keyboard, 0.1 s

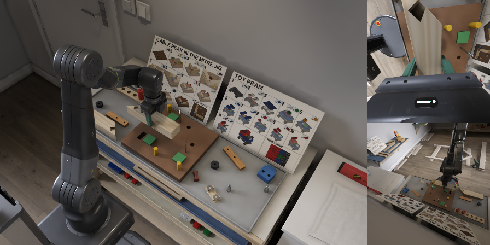R -120 1047 932, 0 100 1, 60 0 80, 58. Base. Camera 1226, 0 75 66, 100 0 0

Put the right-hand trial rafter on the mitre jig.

> d13 f5 s18 x10
